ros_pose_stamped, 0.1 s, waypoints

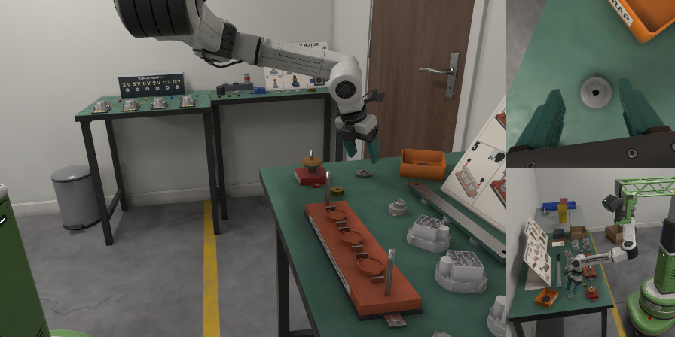R 781 316 62, 34 24 -91, 58 -82 0, 62. Base. Camera 408 -633 411, 7 93 -36, 99 -9 -4
pose: {position: {x: 0.7810, y: 0.3157, z: 0.0623}, orientation: {x: -0.932, y: -0.295, z: -0.202, w: 0.064}}
gripper: {position: 0.0617}
base: {forward: 0.0000, left: 0.0000, turn_left: 0.000}

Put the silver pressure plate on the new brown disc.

pose: {position: {x: 0.7868, y: 0.3161, z: 0.0611}, orientation: {x: -0.930, y: -0.299, z: -0.204, w: 0.064}}
base: {forward: -0.0001, left: 0.0000, turn_left: 0.000}
